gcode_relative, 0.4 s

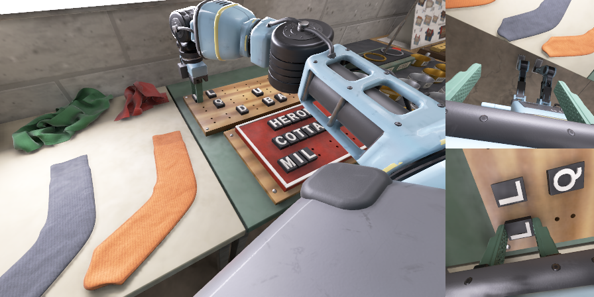R 706 -318 833, 0 -2 -100, -98 20 -1, 38. L 378 210 1134, 0 0 -100, 0 -100 0, 110. Base. Head -38 48. Camera 216 -48 1171, 53 -41 -74, -61 -79 0

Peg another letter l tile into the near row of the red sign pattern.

T1 G91 G1 X0.1 Y-0.3 Z8.5 A0.0 B0.0 C0.0 S0.0
